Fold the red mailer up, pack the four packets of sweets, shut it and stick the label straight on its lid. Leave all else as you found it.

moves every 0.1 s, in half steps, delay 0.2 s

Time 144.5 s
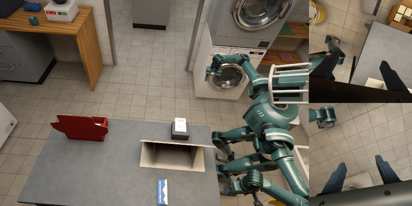C550 R623758528500600500402500519060e688726562 L616754314500600500400500496084e684725295

B500523495
B500521495
B500518496
B501515497
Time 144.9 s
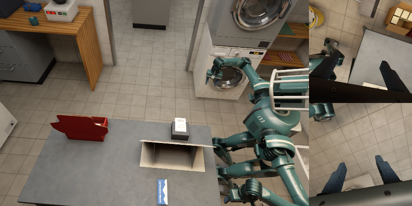C550 R623759519500600500402500521060e688726551 L612754306500600500400500498084e679725285

B501512497
B500509498
B500505499
hold
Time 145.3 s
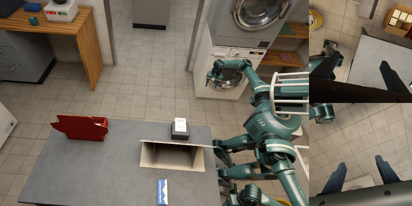C550 R622759514500600500402500522060e688726545 L609754300500600500400500499084e676725278

hold
hold
hold
hold
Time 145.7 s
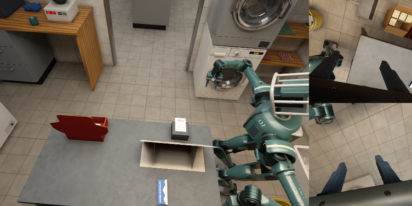C550 R622759514500600500402500522060e688726544 L609754300500600500400500499084e675725277

L453506521e453486499
L408512543
L386516553
L388516551
L388514554502502501500
